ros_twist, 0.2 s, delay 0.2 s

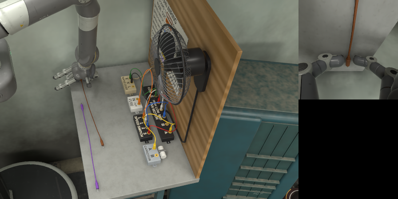R 444 290 5, -6 39 -92, -100 2 8, 17, tips 0 -20 156, 30 125 157, 0 20 160, -30 123 159. Base. Camera 222 -960 1211, 30 61 -73, 93 -37 7

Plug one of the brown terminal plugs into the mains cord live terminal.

twist: {linear: {x: 0.000, y: 0.000, z: 0.000}, angular: {x: 0.00, y: 0.00, z: 0.00}}
gripper: {position: 0.009}
thumb: {thumb_x: 0.000, thumb_y: 0.005, thumb_z: 0.001}
index: {index_x: 0.000, index_y: 0.000, index_z: 0.000}
middle: {middle_x: 0.000, middle_y: -0.005, middle_z: 0.000}
ring: {ring_x: 0.000, ring_y: 0.000, ring_z: 0.000}
cmd_vel: {linear: {x: 0.000, y: 0.000}, angular: {z: 0.00}}
